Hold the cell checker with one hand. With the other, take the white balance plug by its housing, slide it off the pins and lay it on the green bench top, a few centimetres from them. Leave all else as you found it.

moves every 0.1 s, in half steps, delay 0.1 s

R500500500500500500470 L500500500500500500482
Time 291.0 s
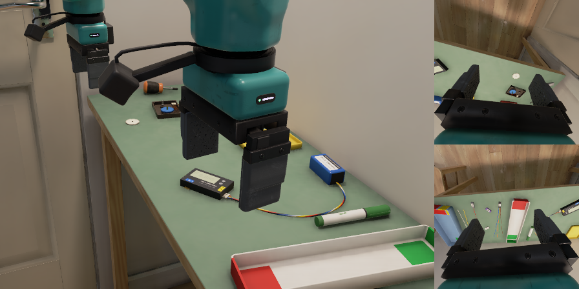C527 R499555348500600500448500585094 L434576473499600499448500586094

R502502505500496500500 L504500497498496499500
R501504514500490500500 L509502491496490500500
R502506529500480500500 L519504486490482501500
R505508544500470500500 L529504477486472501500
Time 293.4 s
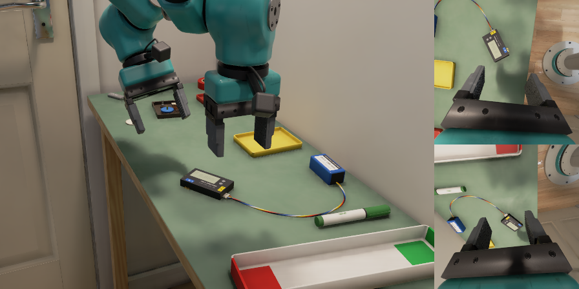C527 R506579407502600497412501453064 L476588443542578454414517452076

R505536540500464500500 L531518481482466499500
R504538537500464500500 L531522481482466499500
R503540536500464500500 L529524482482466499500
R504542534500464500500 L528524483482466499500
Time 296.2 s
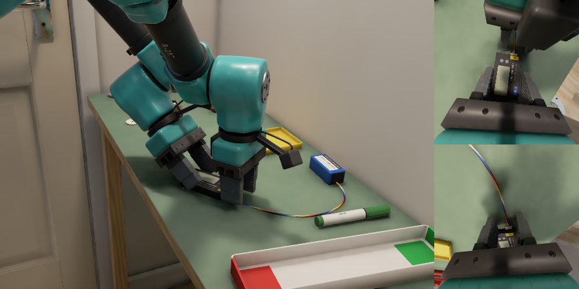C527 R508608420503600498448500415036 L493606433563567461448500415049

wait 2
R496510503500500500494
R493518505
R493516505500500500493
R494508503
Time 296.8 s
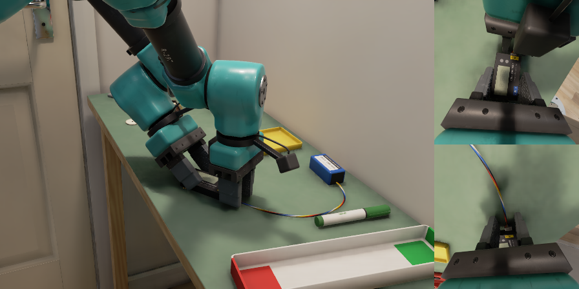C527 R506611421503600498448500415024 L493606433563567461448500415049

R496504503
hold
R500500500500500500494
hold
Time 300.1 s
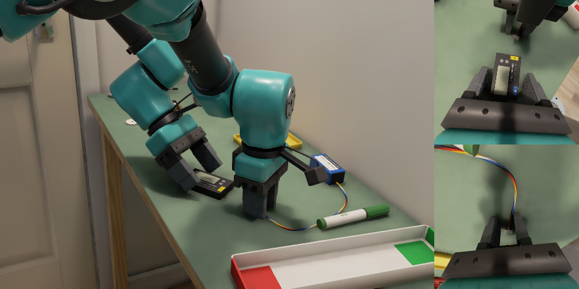C527 R517610415503600498448500415029 L493604433563567461448500415064

R506434497500500500540 L485432510
R510414494500500500540 L472414517
R512414491500500500540 L465414522
R512432491500500500533 L469434519
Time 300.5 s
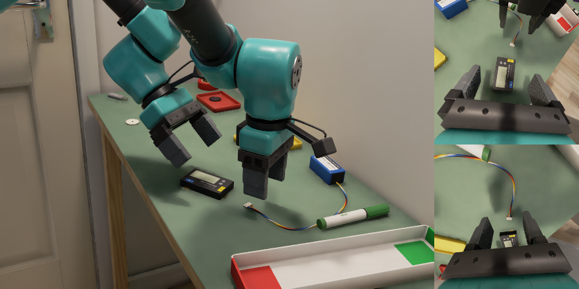C527 R518594414503600498448500415065 L488589436563567461448500415094

R510458494 L479462513
R505482498 L490484506
hold
hold
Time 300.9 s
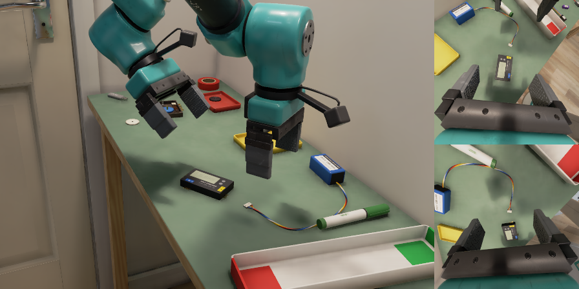C527 R520586413503600498447500415094 L484581438563567461448500415094

hold
hold
hold
hold
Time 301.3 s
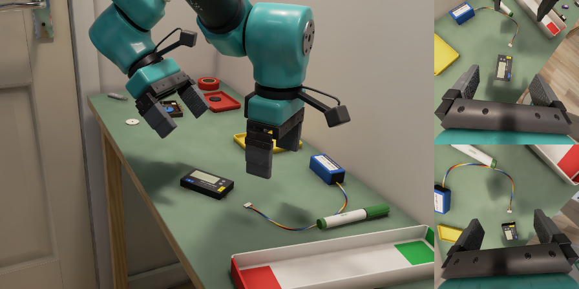C527 R520586413503600498447500415094 L484581438563567461448500415094

hold
hold
hold
hold
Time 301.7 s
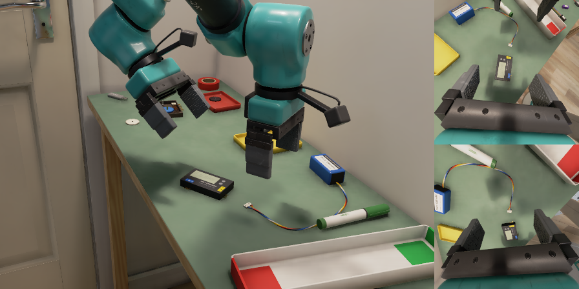C527 R520586413503600498447500415094 L484581438563567461448500415094

done
